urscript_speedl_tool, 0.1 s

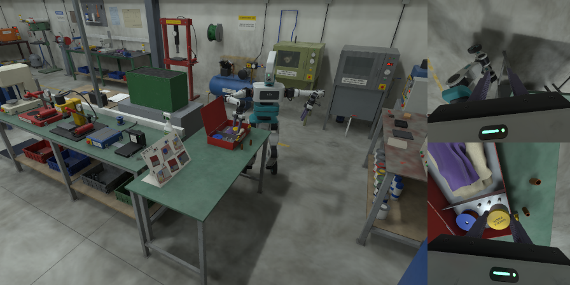R 204 1074 2095, -15 98 -9, 60 2 -80, 59. L 901 1069 2343, -29 95 6, -20 0 -98, 50. Base. Camera 1219, 0 50 87, 100 0 0

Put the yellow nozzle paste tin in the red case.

speedl(in_tool([-0.164, 0.003, 0.156, -0.03, -0.03, 0.05]), a=5) # right
rq_move(158) # right
speedl(in_tool([0.000, 0.000, 0.000, 0.00, 0.00, 0.00]), a=5) # left
rq_move(156) # left
set_base([0.000, 0.000, 0.00])
